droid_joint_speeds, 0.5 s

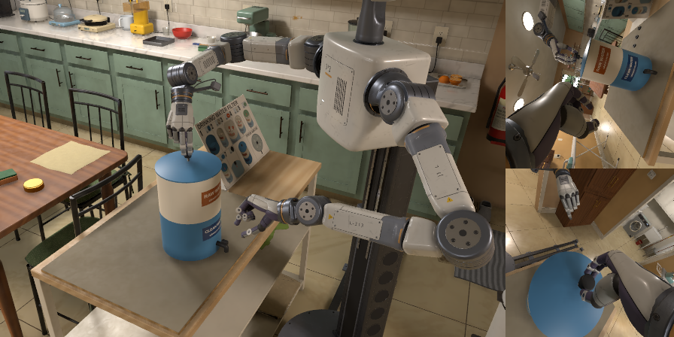R joints 80 57 -86 104 103 -55 -34, 516 -170 1171, 0 0 -100, 26 96 0, 28, tips 15 25 124, 24 69 125, 6 69 125, -10 43 56, -22 42 51. L joints 10 64 -48 128 22 -16 -11, 437 139 1080, 65 -17 -74, -16 92 -35, 13, tips 15 -28 124, 15 -67 126, 6 -44 74, -10 -40 66, -22 -39 59. Torso joints 917. Base. Camera 722 1020 1776, -29 -82 -49, -95 32 3

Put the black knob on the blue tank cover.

[-0.04, 0.00, -0.01, -0.01, -0.02, 0.03, -0.02, 0.68, -0.002, -0.031, 0.007, 0.002, 0.017, 0.003, 0.000, 0.015, 0.004, 0.000, 0.000, 0.000, 0.000, 0.000, 0.000, 0.00, 0.00, 0.00, 0.00, 0.00, 0.00, 0.00, 0.87, 0.000, 0.000, 0.000, 0.000, 0.000, 0.000, 0.000, 0.000, 0.000, 0.000, 0.000, 0.000, 0.000, 0.000, 0.000, 0.000, 0.000, 0.000, 0.000]
